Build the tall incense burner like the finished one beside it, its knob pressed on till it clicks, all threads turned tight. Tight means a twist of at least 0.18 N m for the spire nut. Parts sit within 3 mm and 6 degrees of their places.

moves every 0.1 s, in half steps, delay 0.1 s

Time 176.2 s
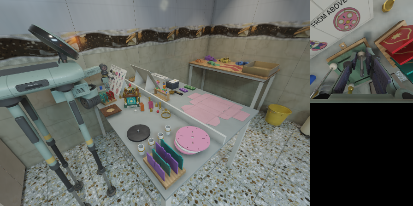C531 R364648576499600500512500401022e297601518

R500522500
R500508498
hold
R500500500
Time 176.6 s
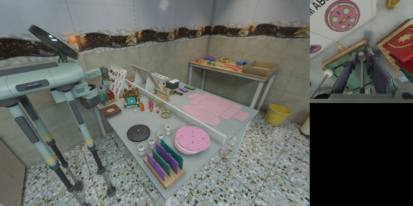C531 R364654576499600500512500401022e296603518

hold
R500500500500500500515
hold
hold
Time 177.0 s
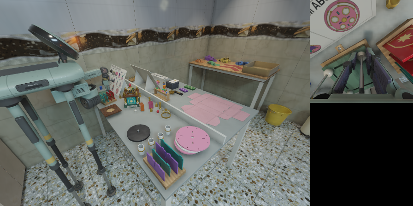C531 R364654576499600500512500401025e296604518

hold
hold
hold
R500492500
R500448502
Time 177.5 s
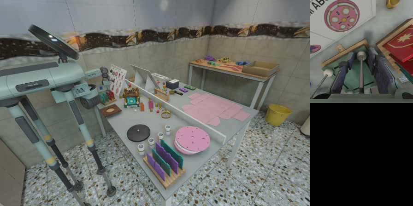C531 R364654576499600500512500401037e296604518

R500402502
R500382498
R507384498
R529402493
